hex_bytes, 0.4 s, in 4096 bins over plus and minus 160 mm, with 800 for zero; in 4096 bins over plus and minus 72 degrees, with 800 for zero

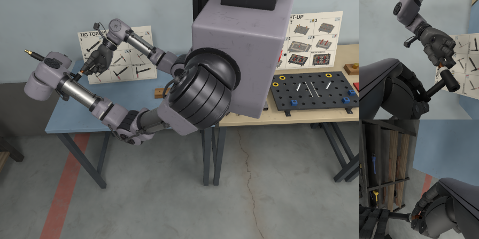R -441 594 770, -49 -1 -87, -40 89 21, 3, tips 14 36 124, 21 57 125, 5 53 124, -12 43 56, -28 40 51. L -510 558 739, -52 60 61, -49 38 -78, 14, tips 16 -31 124, 22 -60 125, 5 -60 125, -12 -59 122, -30 -55 109. Base. Camera 1803, -6 78 63, 100 7 0

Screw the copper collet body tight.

7E98088008009C0CC0FFF800800800800800800800800800800800800800800800800800800800800800FFF7EF7F4801800800800800800800800800800800800800800800800
